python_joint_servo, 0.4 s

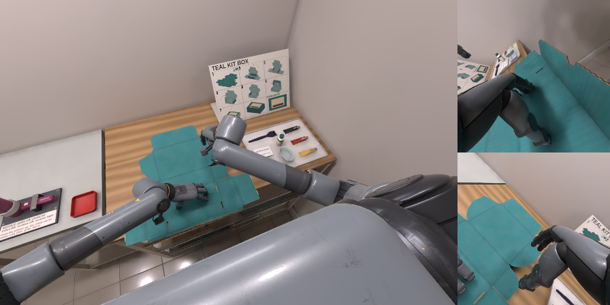R joints 10 32 -39 115 10 -70 41, 513 -113 1023, -3 2 -100, 98 19 -2, 72, tips 17 2 124, 28 90 125, 6 91 125, -16 90 121. L joints 29 42 -74 99 64 -35 -36, 399 23 867, 2 -2 -100, -3 100 -2, 96, tips 17 10 122, 29 -105 124, 6 -107 125, -18 -107 121. Torso joints 871. Base. Camera 114 -26 1613, 51 -20 -84, -36 -93 0
right.servo_j([0.169, 0.567, -0.686, 2.009, 0.178, -1.228, 0.707])
right.gripper.move(0.072)
right.move_thumb(0.017, 0.002, 0.124)
right.move_index(0.028, 0.090, 0.125)
right.move_middle(0.006, 0.091, 0.125)
right.move_ring(-0.016, 0.090, 0.121)
left.servo_j([0.511, 0.731, -1.285, 1.736, 1.109, -0.609, -0.625])
left.gripper.move(0.096)
left.move_thumb(0.017, 0.010, 0.122)
left.move_index(0.029, -0.105, 0.124)
left.move_middle(0.006, -0.107, 0.125)
left.move_ring(-0.018, -0.107, 0.121)
torso.move(0.871)
base.move(0.000, 0.000, 0.000)

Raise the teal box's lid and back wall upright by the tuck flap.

right.servo_j([0.450, 0.367, -0.704, 1.610, 0.182, -1.247, 0.773])
right.gripper.move(0.059)
right.move_thumb(0.017, 0.009, 0.124)
right.move_index(0.027, 0.084, 0.125)
right.move_middle(0.006, 0.083, 0.125)
right.move_ring(-0.016, 0.083, 0.121)
left.servo_j([0.516, 0.720, -1.296, 1.718, 1.102, -0.628, -0.617])
left.gripper.move(0.085)
left.move_thumb(0.017, 0.008, 0.122)
left.move_index(0.029, -0.106, 0.123)
left.move_middle(0.006, -0.099, 0.127)
